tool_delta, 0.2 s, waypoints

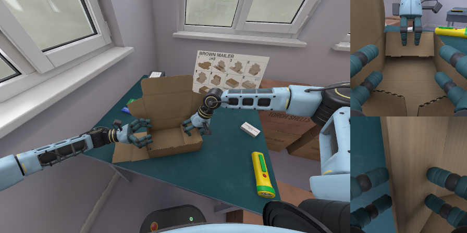R 88 490 339, -26 96 -5, -95 -27 -17, 36, tips 19 -26 112, 19 25 112, -19 27 113, -19 -27 113. L -114 429 310, 98 1 17, 17 0 -99, 67, tips 19 42 126, 19 -42 127, -19 -41 127, -19 42 127. Base. Head -9 47. Camera 533, 0 73 68, 100 0 0

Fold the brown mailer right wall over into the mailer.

R498491518519500500498t500501500i500499500m500498500r500503499 L490499499500501497501t500500501i500500500m500495500r500502500 B500500500
